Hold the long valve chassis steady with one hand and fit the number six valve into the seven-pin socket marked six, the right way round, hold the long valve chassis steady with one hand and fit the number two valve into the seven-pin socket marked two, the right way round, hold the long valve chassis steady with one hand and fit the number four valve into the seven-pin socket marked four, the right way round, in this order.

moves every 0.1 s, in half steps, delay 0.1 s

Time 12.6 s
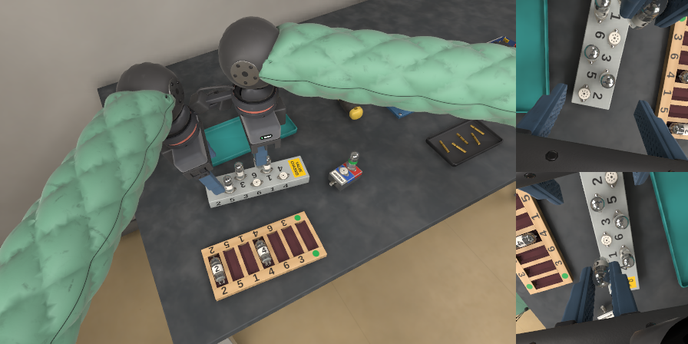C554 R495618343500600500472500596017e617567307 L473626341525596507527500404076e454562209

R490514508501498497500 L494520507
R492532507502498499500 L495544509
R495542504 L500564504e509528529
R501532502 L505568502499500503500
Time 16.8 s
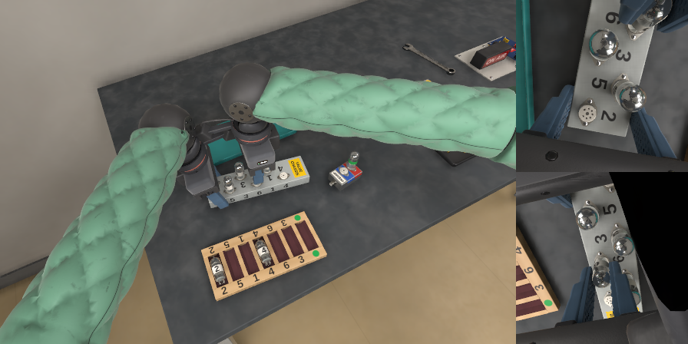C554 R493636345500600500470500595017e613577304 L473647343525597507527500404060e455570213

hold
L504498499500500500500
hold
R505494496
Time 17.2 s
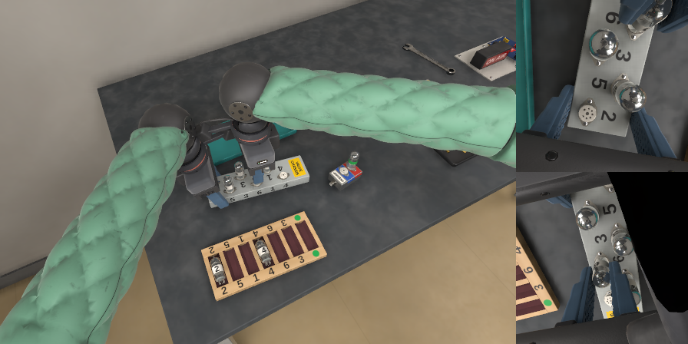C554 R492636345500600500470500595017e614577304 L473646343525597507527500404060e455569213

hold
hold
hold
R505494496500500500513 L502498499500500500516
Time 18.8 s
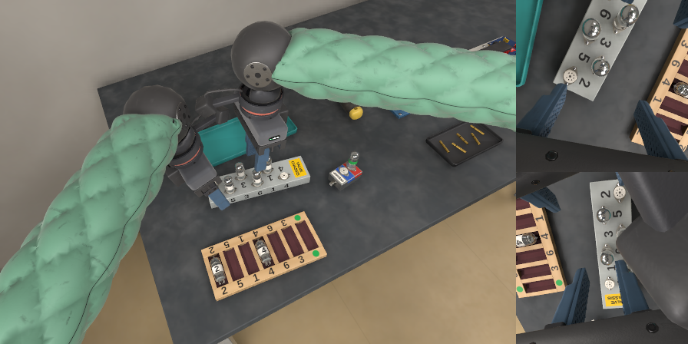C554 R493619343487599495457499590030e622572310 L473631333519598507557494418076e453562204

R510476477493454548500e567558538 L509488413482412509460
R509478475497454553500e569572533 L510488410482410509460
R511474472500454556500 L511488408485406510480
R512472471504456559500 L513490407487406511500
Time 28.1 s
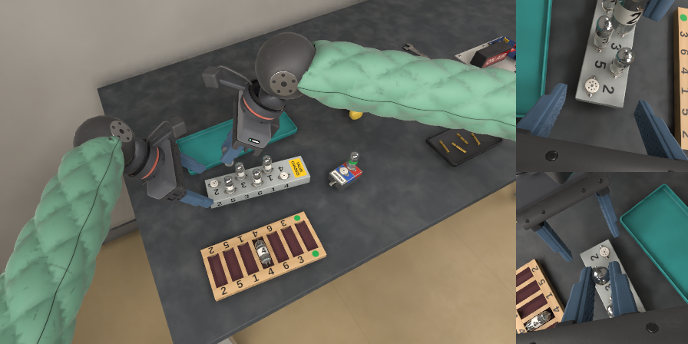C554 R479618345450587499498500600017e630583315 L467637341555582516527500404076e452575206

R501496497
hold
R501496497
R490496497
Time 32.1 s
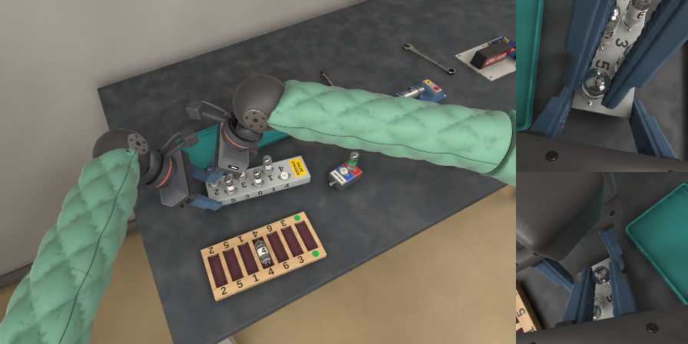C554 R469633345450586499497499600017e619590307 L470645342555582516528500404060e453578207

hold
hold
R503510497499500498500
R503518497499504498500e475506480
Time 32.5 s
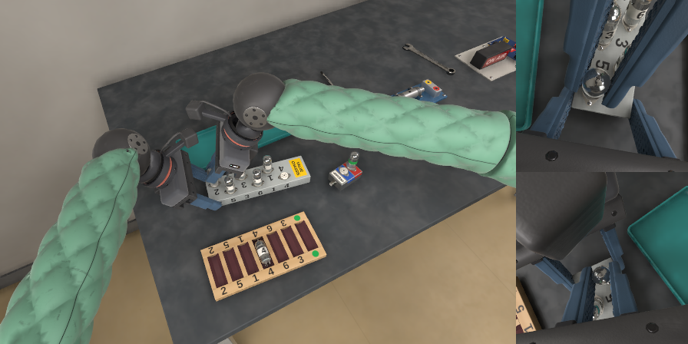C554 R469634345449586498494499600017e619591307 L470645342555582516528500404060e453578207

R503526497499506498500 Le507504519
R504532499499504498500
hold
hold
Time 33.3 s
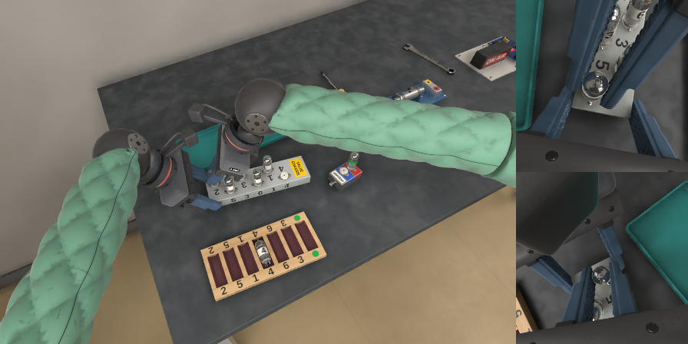C554 R469635345449586500498499600017e619591307 L470645342555582516528500404060e453578208

R503494497
R503492497
hold
R505492496500500500500 L504498499
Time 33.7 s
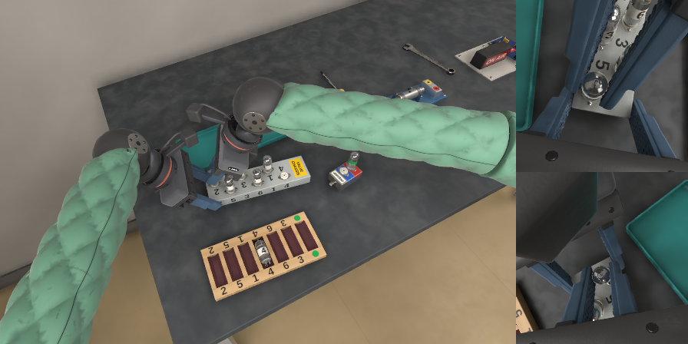C554 R469635345450587499498500600017e619590307 L470645342555582516528500404060e453578207

hold
R505494496 L503494497
hold
hold
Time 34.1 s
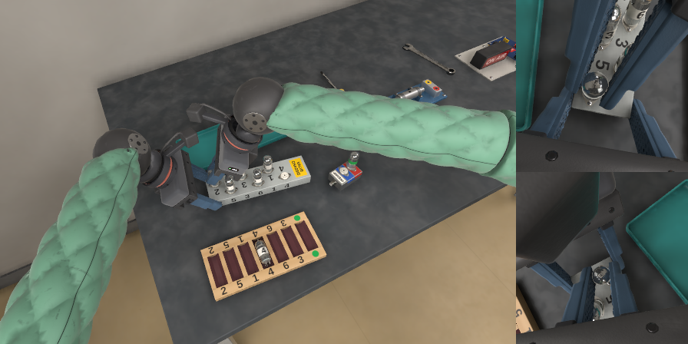C554 R469635345450587499498499600017e619590307 L470645341555582516528500404060e453577207

hold
R505496496
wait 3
R504496499500500500513 L502496499500500500516
hold
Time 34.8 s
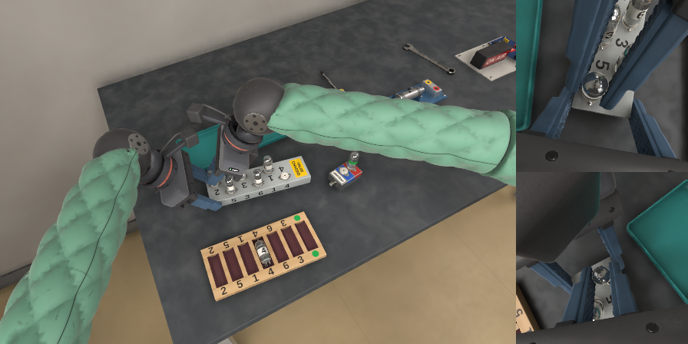C554 R469635345450586500498499600017e619590308 L470645341555582516528500404060e453577207

hold
hold
hold
R504488499 L499490498
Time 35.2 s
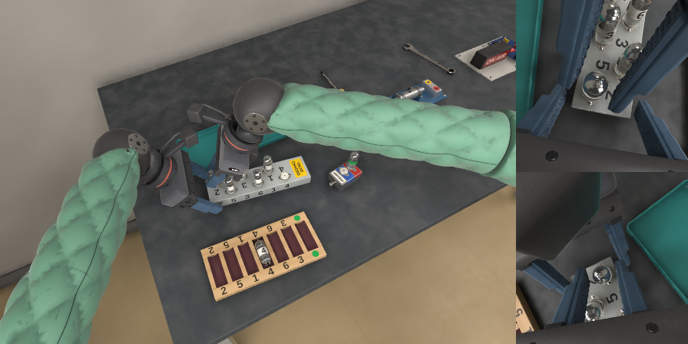C554 R469635345450586500498499600030e619590308 L470645341555582516528500404076e453577207

R504474499 L495482498
R504456499500498500500 L487460494
R507438497503496501500 L477436492
R518430491510486503500 L480424482494492502500e502476499
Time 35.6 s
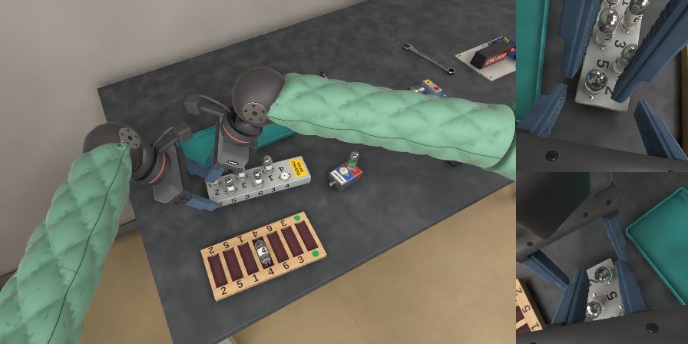C554 R469629345450587499497499600030e619588308 L467640341555582516528500404076e452576206

R535436486517470504500e521482515 L495426470485478506500e498466490
R550452485522458506500e537494524 L518446458472460511500e497468482
R559464481528448506500e550506530 L540470450462444513500e494468479
R562476478531444507500e554516528 L553488445461436515460e496472478
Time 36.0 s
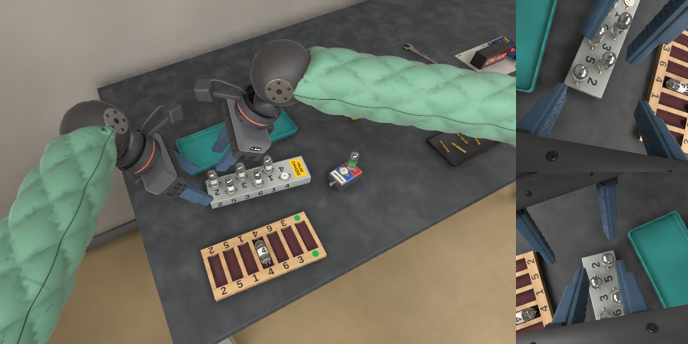C554 R477617342447585499473485595030e629583314 L468627334546587515549488414076e451568200

R560476478532444509500e553514526 L557492443464430517460e497472475
R557476480532446509500 L557494443466428518460e499474487
R558476479533448508500 L557496443469428519469e501474491
R558478479533448508500 L559496442471428520500e502474495
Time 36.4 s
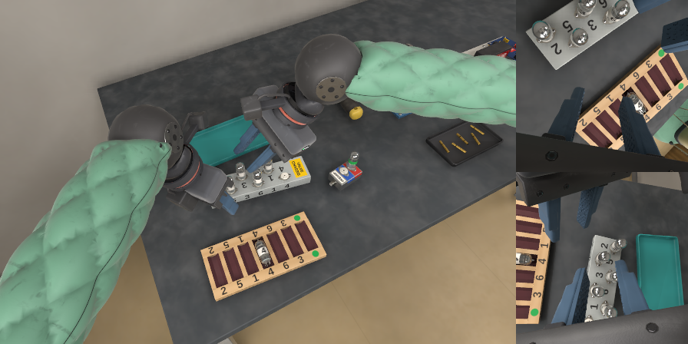C554 R490612337443582497440461569030e645584322 L480626321527596510588479456030e449561191

R561476480533446508500 L559496442476426520500e504474499
R563476480534446510500 L559498442478424521500
R560476478534448510500 L552504447484432519500
R558476479536450509500 L541518458490446517500
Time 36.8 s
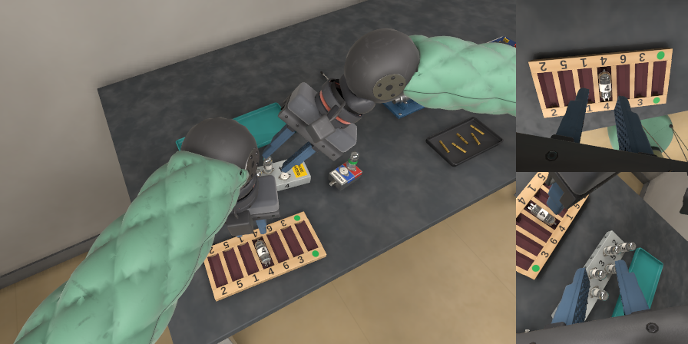C554 R503608333439579494423442527030e660585327 L493626309508600503599492514030e449555188

R550480480531456507500 L526526473494464511500
R535486486522468506500 L514526486496482506500e504500522
R520492492510484505500 L507518495
R509494496503494501500 L504506499
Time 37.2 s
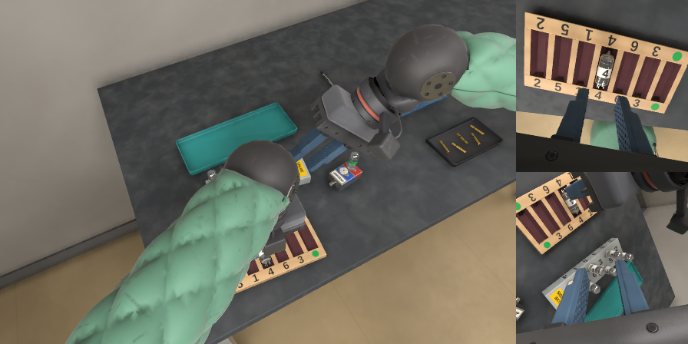C554 R512604330436577493424436492030e671586330 L497632304500600500593500536030e450554188

hold
hold
hold
R504498499
L502496499
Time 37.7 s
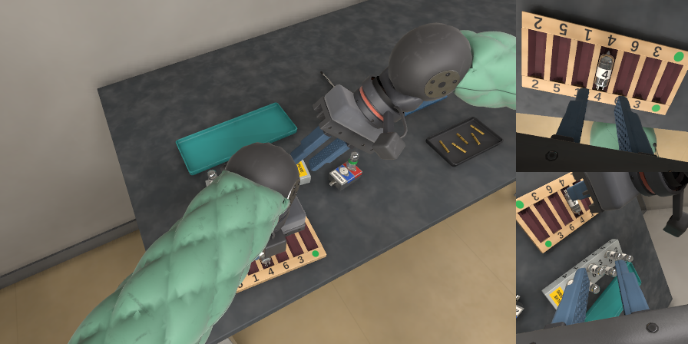C554 R513604329436577492424436491030e672587330 L497633304500600500593500536030e450554189

R504500499
hold
hold
R502496499
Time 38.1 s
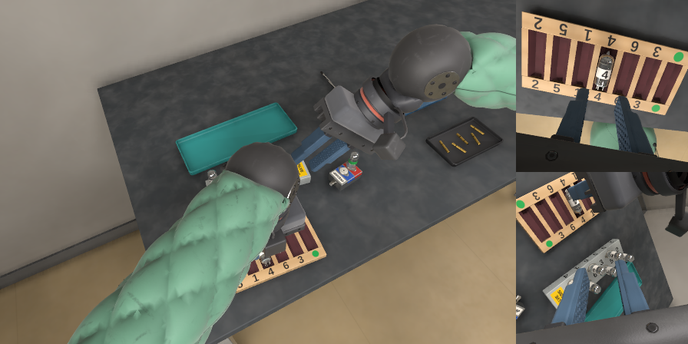C554 R513605330436577492424436491030e672587330 L497633304500600500593500536030e450554189

hold
L502498499500498500495
L502506499
L502516499
L502530499
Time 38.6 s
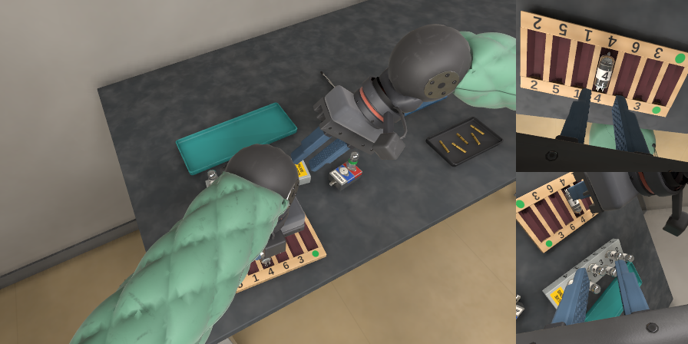C554 R513605330436577492424436491030e672587330 L497634304500600500593500537025e450554189

L500542500
L500540500
L502530499e503506518
L503516497e502506516
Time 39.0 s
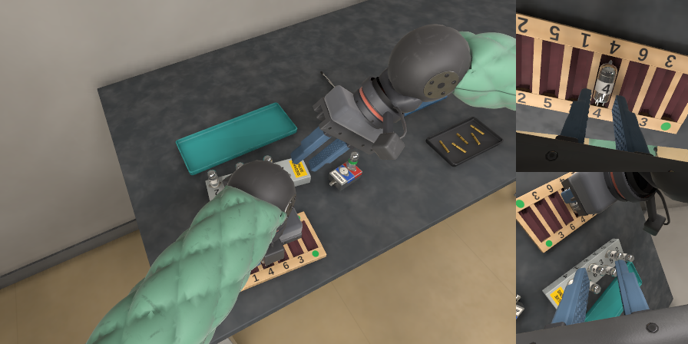C554 R513605330436577492424436491030e672587330 L497642305500600500593500537025e449557191

L504506499e501508514
Le503502514
L502498499500500500488
hold
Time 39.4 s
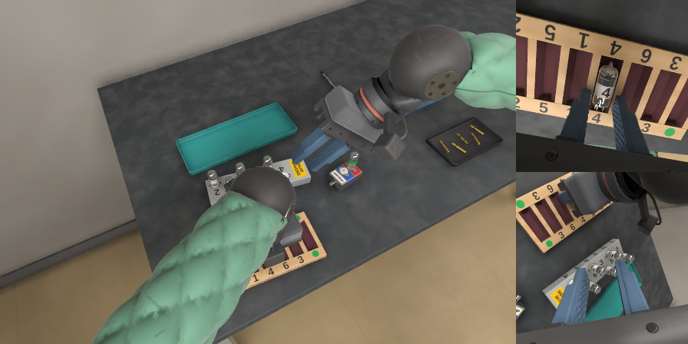C554 R513605330436577492424436491030e672587330 L497645304500600500593500537025e450557191

L501498497
hold
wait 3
L502492499
L502484499500502500500
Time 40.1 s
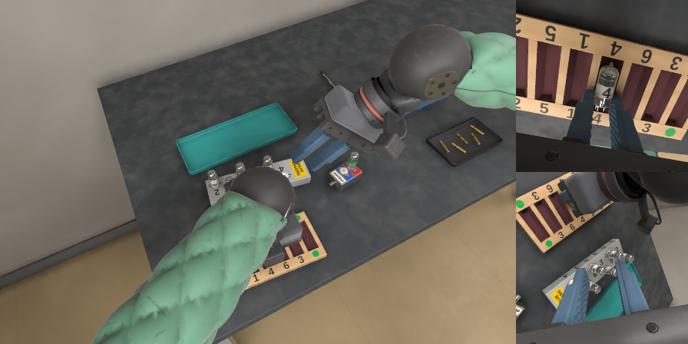C554 R513605330436577492424436491030e672587330 L497645304500600500593500537018e450557191

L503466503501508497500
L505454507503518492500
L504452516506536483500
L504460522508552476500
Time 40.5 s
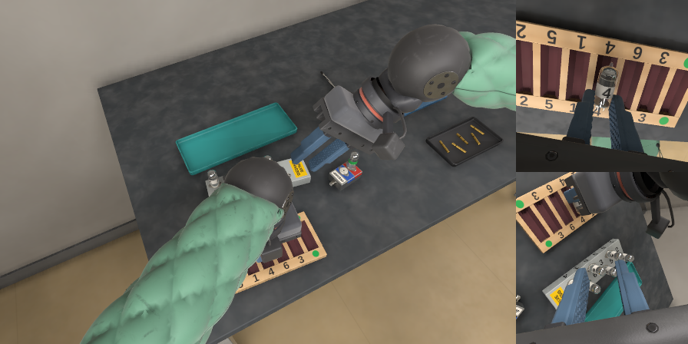C554 R513605330436577492424436491030e672587330 L497641305502600500595498532018e449557190

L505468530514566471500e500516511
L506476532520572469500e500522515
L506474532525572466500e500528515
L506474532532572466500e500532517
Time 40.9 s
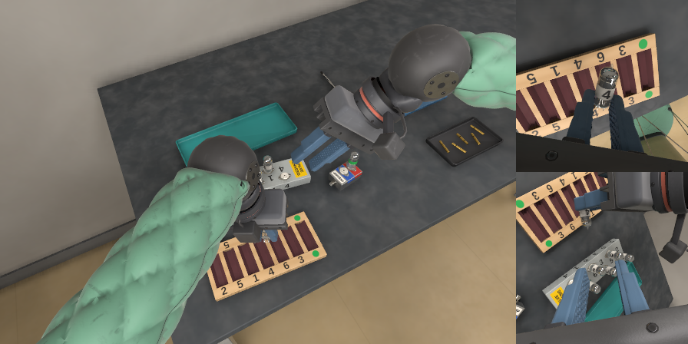C554 R513605330436577492424436491030e672587330 L498633312525597504595476482018e449560189

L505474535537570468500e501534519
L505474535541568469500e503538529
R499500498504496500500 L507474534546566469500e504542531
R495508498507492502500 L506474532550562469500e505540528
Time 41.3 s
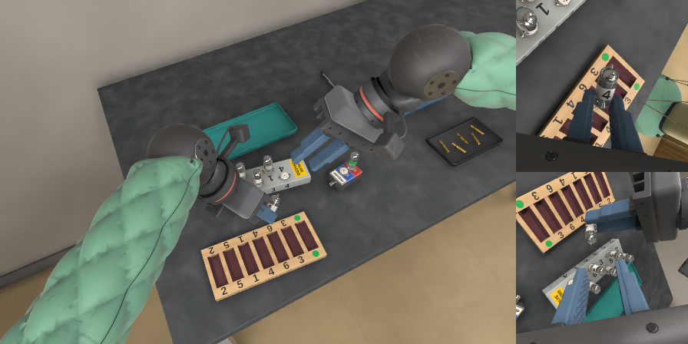C554 R513604330436577492424436491030e672587330 L498628318549587507569467435018e448566191

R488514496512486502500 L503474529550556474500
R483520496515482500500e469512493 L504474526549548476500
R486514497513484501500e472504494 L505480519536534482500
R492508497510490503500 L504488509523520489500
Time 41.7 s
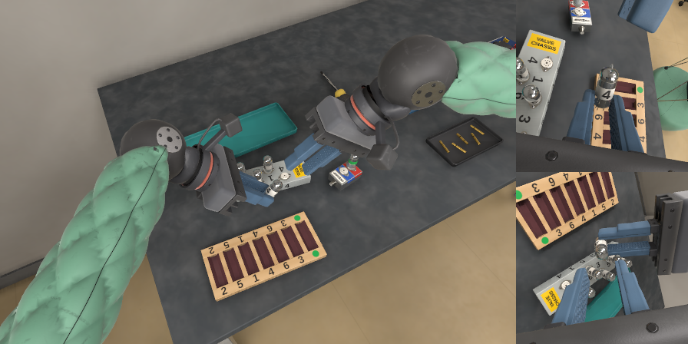C554 R510608329437577492426437478030e669588329 L499622326572569509522490403018e449573195

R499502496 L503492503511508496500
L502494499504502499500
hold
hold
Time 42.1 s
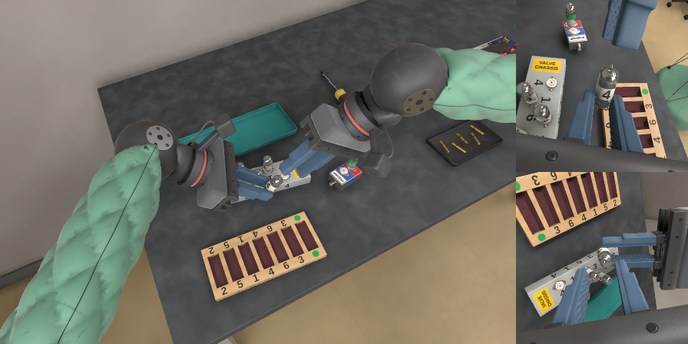C554 R509610329436577492427437472030e669588329 L499621328576564510512500401018e449576196

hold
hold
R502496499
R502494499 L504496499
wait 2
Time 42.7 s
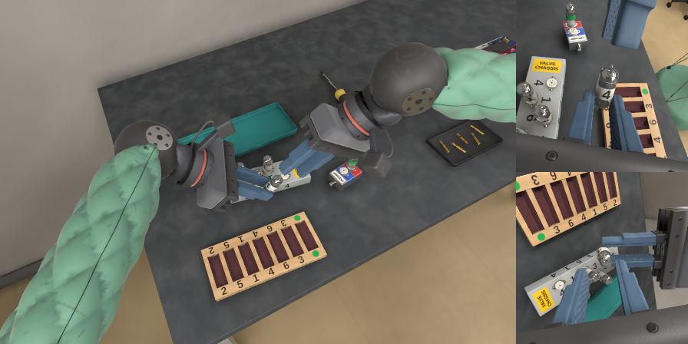C554 R508610329436577492427437472030e668588329 L499621328576564510512500401018e449576196

hold
R492502497502498493500
R483510496503498486500
R476520492502500484500
R474528493501500487500
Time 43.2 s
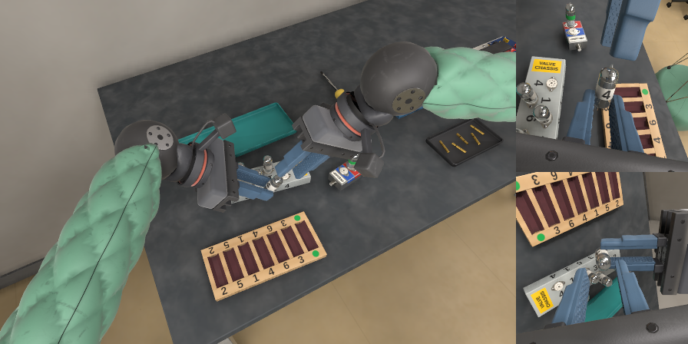C554 R506611329441580492424441471030e664586328 L499621328576564510512500401018e449576196

R479526495
R490516497501500497500
R499504498
hold
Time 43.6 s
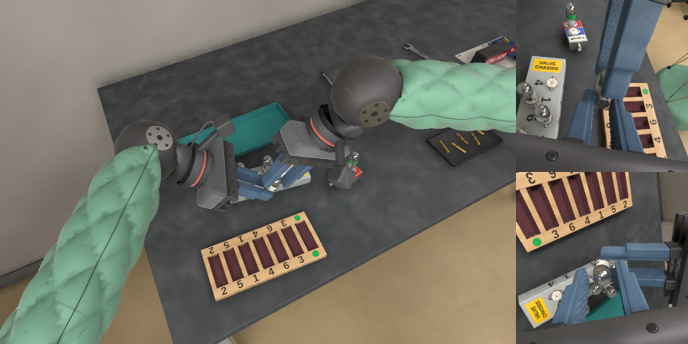C554 R501617328446584493421447471030e657586326 L499622328576564510512500401018e449576196

R502496499500500500480
hold
R499498498
R501498497
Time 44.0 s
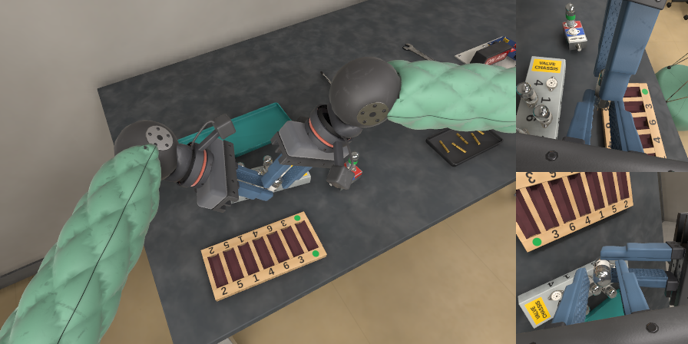C554 R501617328447584493420447471022e657586326 L499621328576564510512500401018e449576196

hold
hold
R501498497501500502492
R501498497
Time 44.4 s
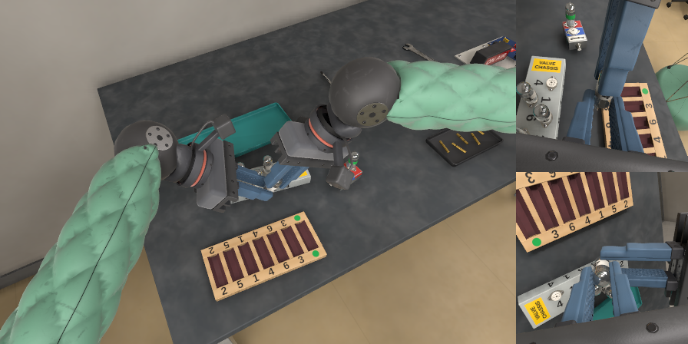C554 R501617328446584493420447471017e657586326 L499621328576564510512500401018e449576196

hold
R501496497500500500500 L504494499500500500512
hold
hold
L502498499
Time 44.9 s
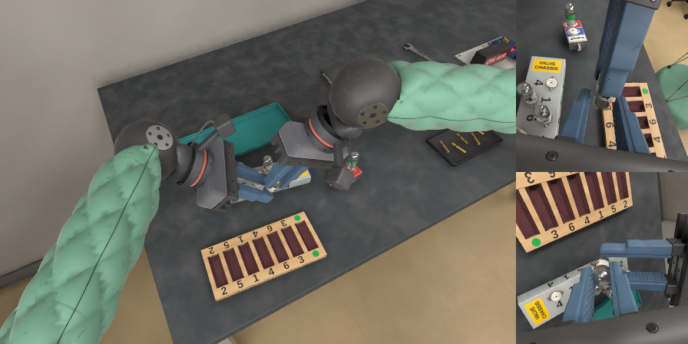C554 R501617328446584493421447471017e657586326 L499621328576564509512500401030e449576196

L500496500
L493490498499500503500
R503496501497504499500 L485484500498498505540
R506498509491516493500 L471482509495496519540
